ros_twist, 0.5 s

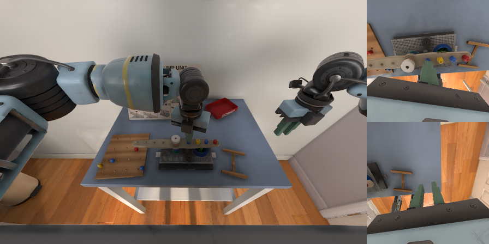R 448 -342 163, 0 0 -100, 11 -99 0, 21. L 447 -21 128, 0 0 -100, -32 -95 0, 0. Base. Head 0 46. Camera 178 0 489, 69 0 -72, 0 -100 0

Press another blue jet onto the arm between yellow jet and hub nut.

right_twist: {linear: {x: 0.000, y: 0.000, z: 0.000}, angular: {x: 0.00, y: 0.00, z: 0.00}}
right_gripper: {position: 0.021}
left_twist: {linear: {x: 0.001, y: -0.006, z: -0.040}, angular: {x: 0.12, y: 0.00, z: 0.00}}
left_gripper: {position: 0.000}
cmd_vel: {linear: {x: 0.000, y: 0.000}, angular: {z: 0.000}}
head: {pan: 0.00, tilt: 0.00}
